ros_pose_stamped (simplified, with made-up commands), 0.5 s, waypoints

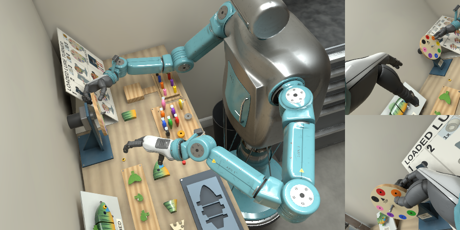R 655 -159 214, 12 99 11, 99 -12 -2, 23, tips 15 28 124, 23 65 125, 6 66 125. L 535 186 264, 45 -25 -86, -74 43 -51, 96, tips 15 12 123, 21 -106 124, 4 -106 125. Base. Camera 550 783 1182, -13 -61 -78, -95 29 -8
right_pose: {position: {x: 0.6554, y: -0.1590, z: 0.2145}, orientation: {x: -0.503, y: -0.439, z: -0.553, w: 0.499}}
right_gripper: {position: 0.0229}
right_thumb: {thumb_x: 0.0150, thumb_y: 0.0276, thumb_z: 0.1238}
right_index: {index_x: 0.0233, index_y: 0.0652, index_z: 0.1249}
right_middle: {middle_x: 0.0061, middle_y: 0.0657, middle_z: 0.1252}
left_pose: {position: {x: 0.5353, y: 0.1861, z: 0.2640}, orientation: {x: -0.480, y: 0.836, z: -0.228, w: 0.139}}
left_gripper: {position: 0.0960}
left_thumb: {thumb_x: 0.0152, thumb_y: 0.0120, thumb_z: 0.1231}
left_index: {index_x: 0.0212, index_y: -0.1057, index_z: 0.1242}
left_middle: {middle_x: 0.0041, middle_y: -0.1062, middle_z: 0.1253}
base: {forward: 0.0000, left: 0.0000, turn_left: 0.000}

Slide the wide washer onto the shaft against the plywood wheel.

right_pose: {position: {x: 0.6076, y: -0.2008, z: 0.2258}, orientation: {x: -0.436, y: -0.562, z: -0.517, w: 0.476}}
right_gripper: {position: 0.0228}
right_thumb: {thumb_x: 0.0152, thumb_y: 0.0267, thumb_z: 0.1238}
right_index: {index_x: 0.0235, index_y: 0.0646, index_z: 0.1249}
right_middle: {middle_x: 0.0061, middle_y: 0.0658, middle_z: 0.1252}
left_pose: {position: {x: 0.5351, y: 0.1861, z: 0.2650}, orientation: {x: -0.480, y: 0.836, z: -0.228, w: 0.139}}
base: {forward: -0.0002, left: 0.0002, turn_left: 0.000}
